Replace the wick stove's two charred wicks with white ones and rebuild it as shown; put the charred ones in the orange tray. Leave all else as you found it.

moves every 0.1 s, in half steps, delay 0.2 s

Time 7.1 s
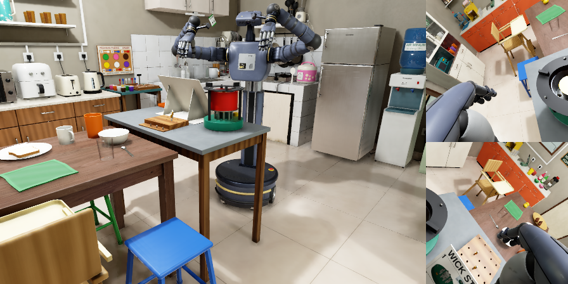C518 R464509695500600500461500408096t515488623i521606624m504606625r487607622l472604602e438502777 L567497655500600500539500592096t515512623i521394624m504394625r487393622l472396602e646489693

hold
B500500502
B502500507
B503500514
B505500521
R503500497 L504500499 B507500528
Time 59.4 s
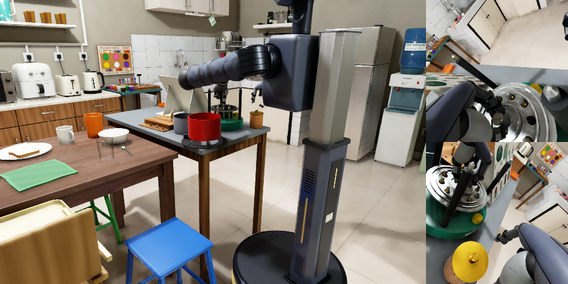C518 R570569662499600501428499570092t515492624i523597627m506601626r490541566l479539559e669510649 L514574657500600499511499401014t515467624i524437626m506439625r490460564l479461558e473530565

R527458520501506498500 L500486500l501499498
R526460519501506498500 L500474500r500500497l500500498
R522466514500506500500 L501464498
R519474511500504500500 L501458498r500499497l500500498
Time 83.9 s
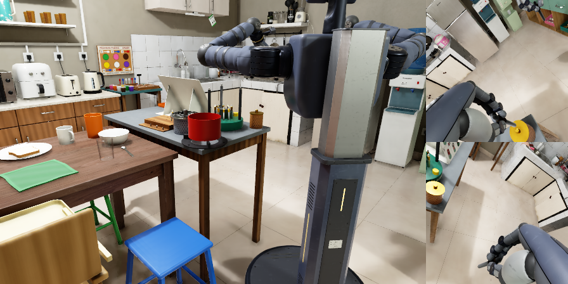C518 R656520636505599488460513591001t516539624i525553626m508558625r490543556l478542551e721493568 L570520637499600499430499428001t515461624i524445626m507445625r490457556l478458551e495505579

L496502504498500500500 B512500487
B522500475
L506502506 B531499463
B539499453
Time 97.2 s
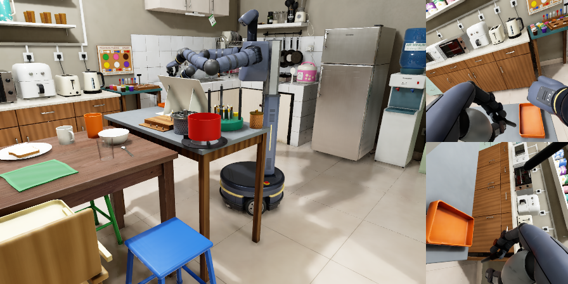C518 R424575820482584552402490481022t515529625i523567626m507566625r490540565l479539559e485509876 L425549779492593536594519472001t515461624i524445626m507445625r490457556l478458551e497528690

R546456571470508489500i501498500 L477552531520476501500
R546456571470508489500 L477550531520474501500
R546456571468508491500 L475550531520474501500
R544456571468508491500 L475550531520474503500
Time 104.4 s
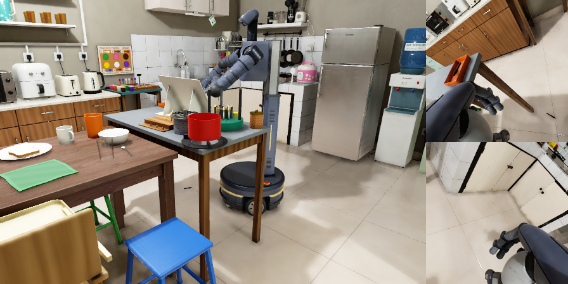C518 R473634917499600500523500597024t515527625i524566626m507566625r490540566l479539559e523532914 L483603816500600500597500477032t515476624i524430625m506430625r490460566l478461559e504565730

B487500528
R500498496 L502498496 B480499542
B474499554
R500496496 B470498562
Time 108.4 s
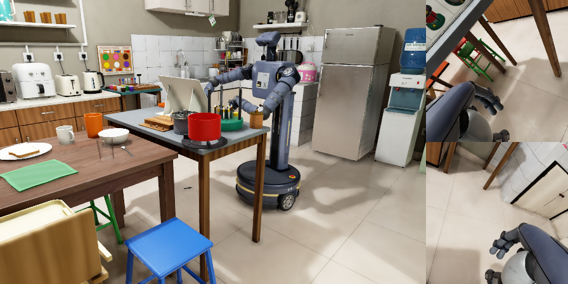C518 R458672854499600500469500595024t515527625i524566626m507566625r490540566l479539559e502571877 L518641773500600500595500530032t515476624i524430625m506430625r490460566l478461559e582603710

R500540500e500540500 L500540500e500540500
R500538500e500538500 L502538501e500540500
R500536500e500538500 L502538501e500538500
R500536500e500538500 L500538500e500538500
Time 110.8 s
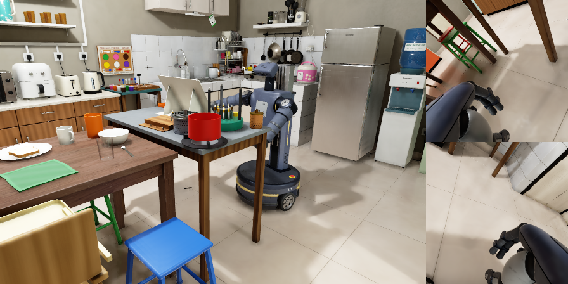C518 R458725854499600500470500595024t515527625i524566626m507566625r490540566l479539559e502624877 L518694773500600500595500530032t515476624i524430625m506430625r490460566l478461559e582656710

R500530500e500534504 L500528500e496536500
R500522500e500528504 L500522500e497530501
R500516500e501518503 L502516501e500520500
R500510500e500510500 L502510501e500510500
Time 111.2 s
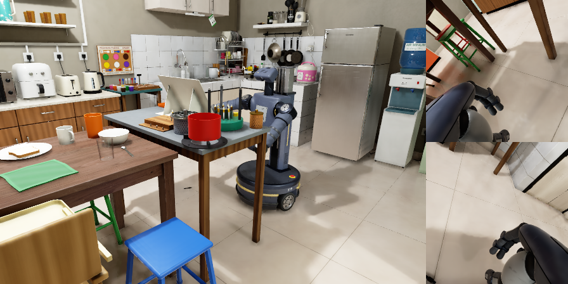C518 R458732855499600500470500595024t515527625i524566626m507566625r490540566l479539559e502631878 L518701773500600500595500531032t515476624i524430625m506430625r490460566l478461559e581664710

hold
hold
hold
R501504498 L500504500
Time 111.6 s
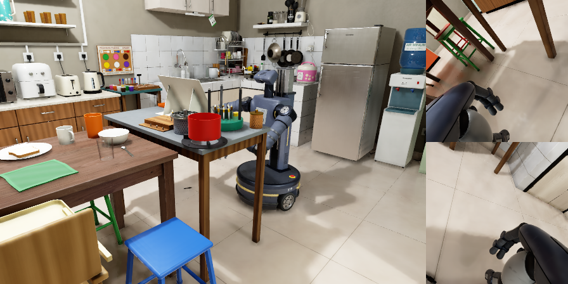C518 R458734854499600500470500595024t515527625i524566626m507566625r490540566l479539559e502632878 L518703773500600500595500530032t515476624i524430625m506430625r490460566l478461559e581665710

R501514498e500512500 L500514500e500512500
R500524500e500524500 L500524500e500524500
R500534500e502534501 L500534500e500534500
R500542500e501540498 L500542500e502540501
R500552500e499546494 L500552500e504544500
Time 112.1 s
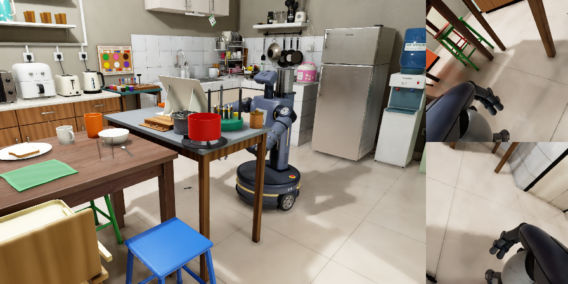C518 R458738854499600500469500595024t515527625i524566626m507566625r490540566l479539559e502637877 L518706773500600500595500530032t515476624i524430625m506430625r490460566l478461559e581670710

R500546500e499544497 L500546500e503542499
R500538500e500540500 L501540498e500540500
R500536500e499538502 L500538500e500540500
R500540500e500540500 L500540500e500540500
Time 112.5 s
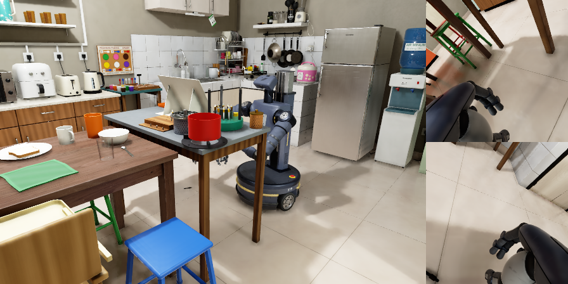C518 R458749854499600500470500595024t515527625i524566626m507566625r490540566l479539559e502647877 L518718773500600500595500530032t515476624i524430625m506430625r490460566l478461559e582679710

R500542500e500540500 L500540500e500540500
R500538500e500540500 L500538500e500540500
R500538500e500540500 L500540500e500540500
R502540501e500540500 L500540500e500540500
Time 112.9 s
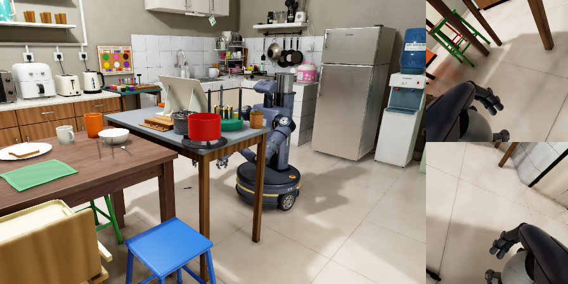C518 R458757854500600500469500595024t515527625i524566626m507566625r490540566l479539559e502656877 L518726773500600500595500530032t515476624i524430625m506430625r490460566l478461559e582688710

R500542500e500540500 L500542500e500540500
R500540500e500540500 L500540500e500540500
R500538500e500540500 L500538500e500540500
R500538500e500540500 L500538500e500540500
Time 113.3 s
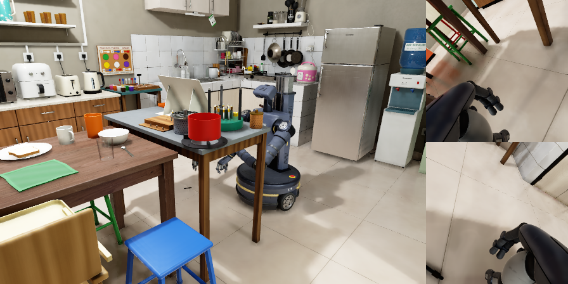C518 R458767854499600500469500595024t515527625i524566626m507566625r490540566l479539559e502665877 L518736773500600500595500530032t515476624i524430625m506430625r490460566l478461559e582697710

R500538500e500540500 L500538500e500540500
R500538500e500538500 L500538500e500540500
R500538500e500538500 L500538500e500540500
R500534500e501536503 L500534500e498538499
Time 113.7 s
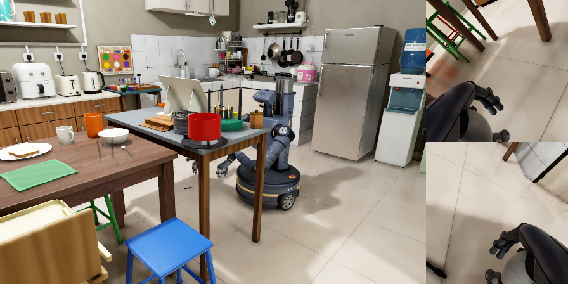C518 R458775854500600500469500595024t515527625i524566626m507566625r490540566l479539559e502674877 L518744773500600500595500530032t515476624i524430625m506430625r490460566l478461559e582706710

R500524500e503530507 L500524500e497532498
R500512500e501518506 L500512500e497518498
hold
hold
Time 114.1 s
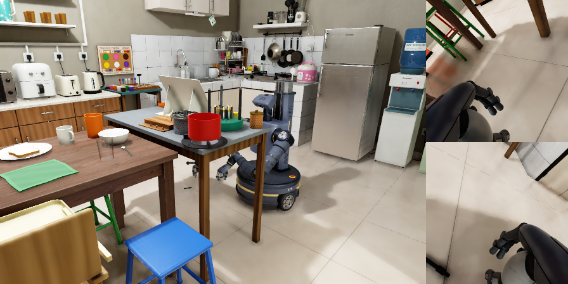C518 R458781854500600500470500595024t515527625i524566626m507566625r490540566l479539559e502680878 L518750773500600500595500530032t515476624i524430625m506430625r490460566l478461559e581712710

hold
hold
hold
R489506491500502500500
R476514478
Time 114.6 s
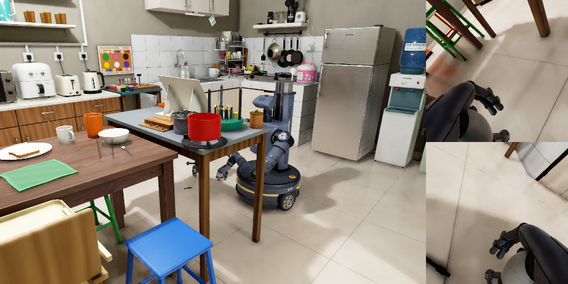C518 R458782854499600500470500595024t515527625i524566626m507566625r490540566l479539559e502680878 L518750773500600500595500530032t515476624i524430625m506430625r490460566l478461559e581712710

R463524465500504500500
R453532458500506500500
R455540459500506500500
R465544466500504500500
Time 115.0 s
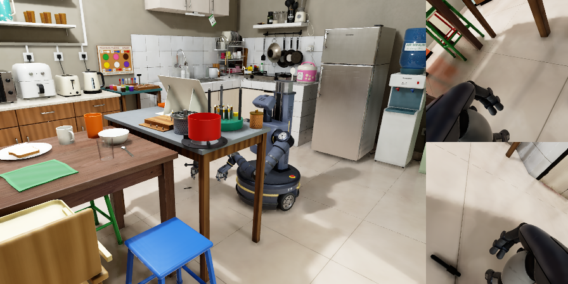C518 R452786849500600500472500596024t515527625i524566626m507566625r490540566l479539559e499686867 L518750773500600500595500530032t515476624i524430625m506430625r490460566l478461559e581712710

R478540479
R489530491
R497514498
R500504500
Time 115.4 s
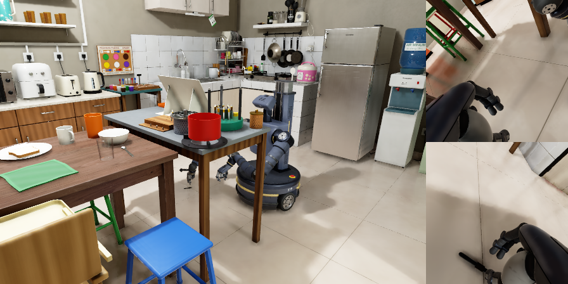C518 R445794842500600500474501597024t515527625i524566626m507566625r490540566l479539559e499693855 L518750773500600500595500530032t515476624i524430625m506430625r490460566l478461559e581712710

hold
hold
hold
R500512500500504500500
R500524500502506501500
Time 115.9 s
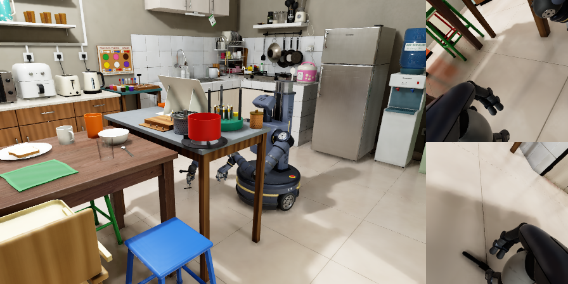C518 R445796842500600500474500597024t515527625i524566626m507566625r490540566l479539559e499694855 L518750773500600500595500530032t515476624i524430625m506430625r490460566l478461559e581712710

R500526500503504499500
R500522500501504498500
R501520498
R500520500
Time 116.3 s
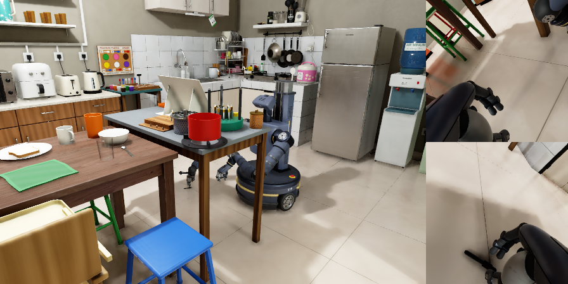C518 R445800843500600501478499597024t515527625i524566626m507566625r490540566l479539559e500698849 L518750773500600500595500530032t515476624i524430625m506430625r490460566l478461559e581712710

R500518500
R500516500
R500508500
hold
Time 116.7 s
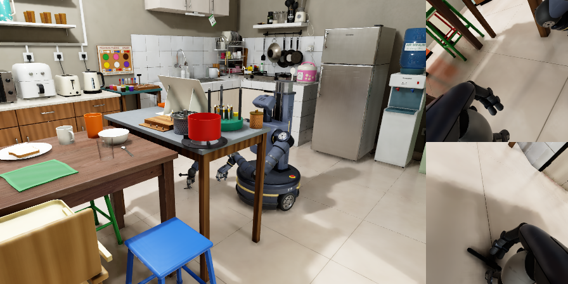C518 R445804842501600500478500598024t515527625i524566626m507566625r490540566l479539559e502702845 L518750773500600500595500530032t515476624i524430625m506430625r490460566l478461559e581712710

hold
hold
hold
R500502500t500500499
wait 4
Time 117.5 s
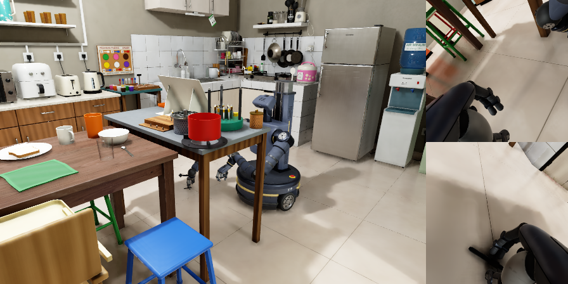C518 R445805843500600501478499598024t515527624i524566626m507566625r490540566l479539559e502702845 L518750773500600500595500530032t515476624i524430625m506430625r490460566l478461559e581712710

Rt500503501i500494500m500495500
hold
Rt500503501i500493500m500495500
Rt500505500i499493500m500495500
Rt500506500i500494500m500495500
Rt500506500i500493500m500495500
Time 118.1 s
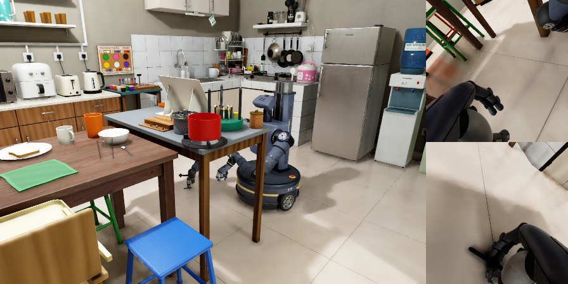C518 R445805842500600501478500598016t515530625i524560626m507561625r490540566l479539559e502702845 L518750773500600500595500530032t515476624i524430625m506430625r490460566l478461559e581712710

Rt500507499i500493499m500495500
Rt500503499i499498499m500495500
Rt501507498i499496498m500499499
Rt501511497i499495498m499498498r500500499l500500499
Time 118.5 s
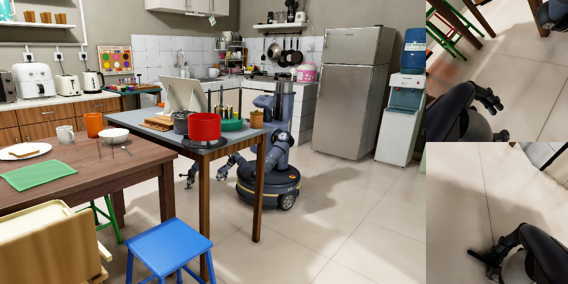C518 R445805842500600500478500598008t514532626i525554626m507556626r490540566l479539559e502702845 L518750773500600500595500530032t515476624i524430625m506430625r490460566l478461559e581712710

Rt502516495i499493498m499497497r500500497l500500497
Rt502517495i498493498m499495498
Rm500495498r500500497
Rt502515496r500500497l501501498
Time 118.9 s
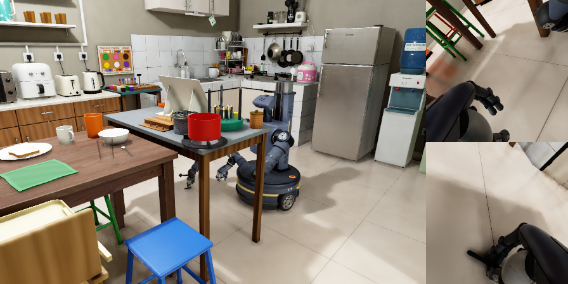C518 R445805842500600500478500598006t514533625i525554626m506556625r490540563l479539557e502702845 L518750773500600500595500530032t515476624i524430625m506430625r490460566l478461559e581712710

Rl501501498
Rr500500497l501501498
Rr500501497l500500498
hold
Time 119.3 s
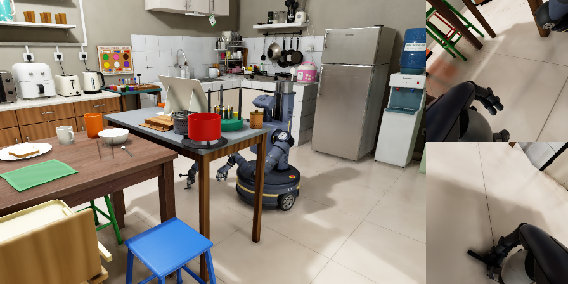C518 R445805842500600500478500598006t514534625i524554626m507556625r490540561l479540555e502702845 L518750773500600500595500530032t515476624i524430625m506430625r490460566l478461559e581712710

R502500501i498492497r500501497l500500498
R502492501
R502482501
R497476501r500501499l500501499
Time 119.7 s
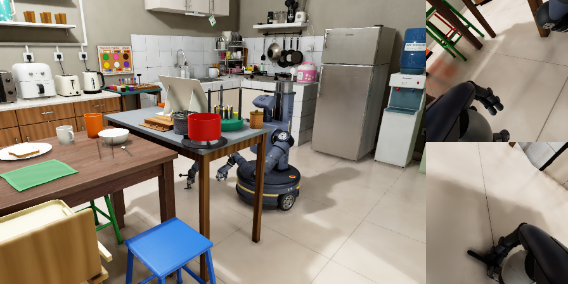C518 R445804842501600501478500598006t514534625i524554626m507556625r490541557l478540552e502701846 L518750773500600500595500530032t515476624i524430625m506430625r490460566l478461559e581712710

R501468503
R507460507
R515454517m499494497r499501499l500501499
R530456531
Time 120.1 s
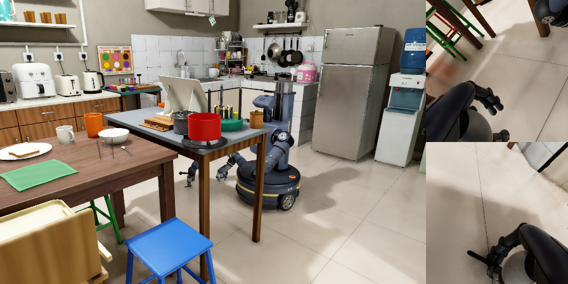C518 R445797843500600501478499598006t514534625i524554626m507556625r490542557l478541552e499696853 L518750773500600500595500530032t515476624i524430625m506430625r490460566l478461559e581712710

R539460539
R541466543
R536472537
R526478526
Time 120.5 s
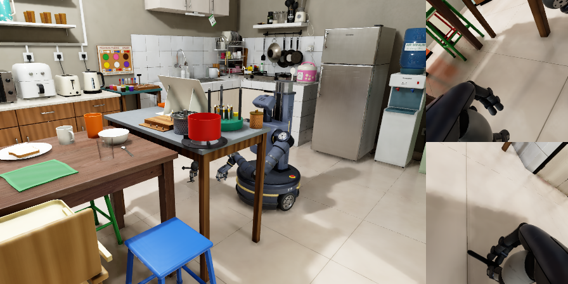C518 R453789851500600501478499598006t514534625i524554626m506555625r489543556l478542551e500687868 L518750773500600500595500530032t515476624i524430625m506430625r490460566l478461559e581712710

R515488514
R506496506
hold
hold
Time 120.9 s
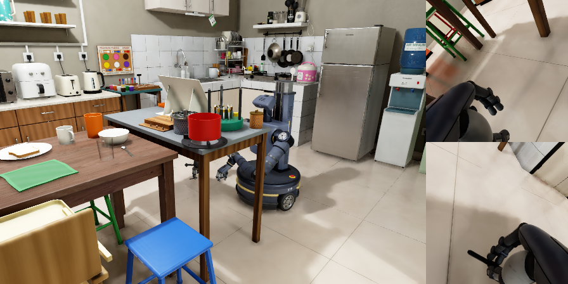C518 R457785855500600501478500598006t514534625i524554626m506555625r489543556l478542551e501683874 L518750773500600500595500530032t515476624i524430625m506430625r490460566l478461559e581712710

hold
R500496500 L500496500
R500490500e498488499 L500490500e500490500
R500482500e498480499 L500484500e501482498
R500478500e500476500 L500478500e503476499
R500474500e500472500 L501474498e503472499
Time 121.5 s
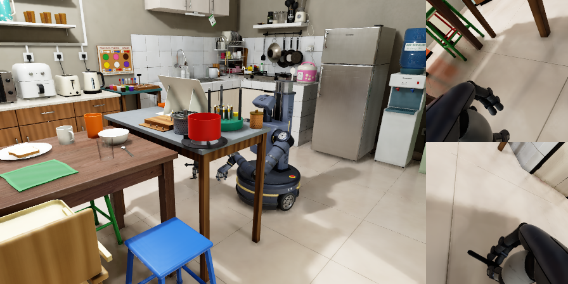C518 R457784855500600501478500598006t514534625i524554626m506555625r489543556l478542551e501681874 L518749773500600500595500530032t515476624i524430625m506430625r490460566l478461559e581710710

R500466500e500466500 L500466500e500466500
R500460500e499460502 L500460500e500462500
R500454500e501456503 L500454500e498460499
R500450500e501454506 L500450500e497458501
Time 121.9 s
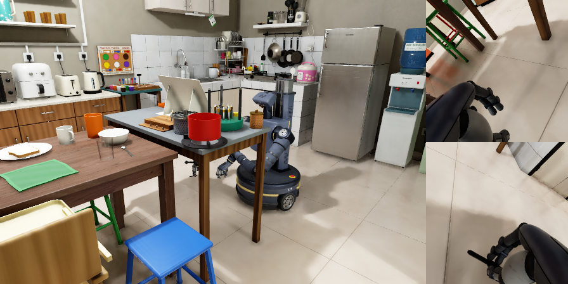C518 R457777855500600500478500598006t514534625i524554626m506555625r489543556l478542551e501674874 L518742773500600500595500530032t515476624i524430625m506430625r490460566l478461559e581703710

R500452500e501456506 L500452500e497458501
R500460500e502460501 L500460500e500460500
R500460500e500460500 L500462500e500460500
R500460500e500458500 L500460500e500460500
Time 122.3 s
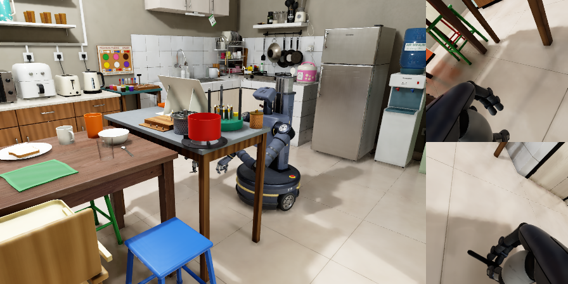C518 R457766855500600500478500598006t514534625i524554626m506555625r489543556l478542551e501664875 L518731773499600500595501530032t515476624i524430625m506430625r490460566l478461559e580694710

R500460500e500460500 L500458500e500460500
R501462498e500462500 L500462500e503460499
R500460500e500460500 L500462500e503460499
R500458500e500458500 L501460498e500458500
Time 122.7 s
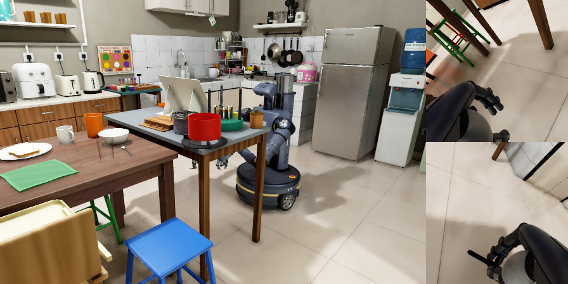C518 R457758855500600500478500598006t514534625i524554626m506555625r489543556l478542551e501655875 L518722773500600500595500530032t515476624i524430625m506430625r490460566l478461559e581685710

R500456500e499456502 L501456498e498458499
R500460500e499458502 L500458500e500460500
R500462500e500462500 L500462500e500462500
R500462500e500462500 L500464500e500462500
